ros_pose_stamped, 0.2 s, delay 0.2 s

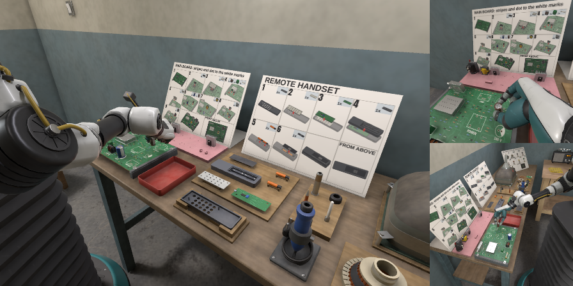R 371 -314 84, 28 58 -77, 90 -43 0, 5, tips 16 32 124, 16 60 125, 7 45 63, -10 42 56, -22 42 51. Base. Camera -293 -704 465, 85 21 -48, 24 -97 0
pose: {position: {x: 0.3709, y: -0.3143, z: 0.0841}, orientation: {x: -0.794, y: -0.503, z: -0.289, w: 0.182}}
gripper: {position: 0.0050}
thumb: {thumb_x: 0.0157, thumb_y: 0.0324, thumb_z: 0.1244}
index: {index_x: 0.0159, index_y: 0.0602, index_z: 0.1255}
middle: {middle_x: 0.0066, middle_y: 0.0445, middle_z: 0.0634}
ring: {ring_x: -0.0100, ring_y: 0.0417, ring_z: 0.0563}
little: {little_x: -0.0218, little_y: 0.0415, little_z: 0.0514}
base: {forward: 0.0000, left: 0.0000, turn_left: 0.000}

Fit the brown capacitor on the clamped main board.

pose: {position: {x: 0.3397, y: -0.3084, z: 0.0726}, orientation: {x: -0.793, y: -0.504, z: -0.290, w: 0.185}}
gripper: {position: 0.0000}
thumb: {thumb_x: 0.0169, thumb_y: 0.0445, thumb_z: 0.1211}
index: {index_x: 0.0176, index_y: 0.0487, index_z: 0.1216}
middle: {middle_x: 0.0066, middle_y: 0.0449, middle_z: 0.0630}
little: {little_x: -0.0214, little_y: 0.0414, little_z: 0.0514}
base: {forward: 0.0000, left: 0.0001, turn_left: 0.000}
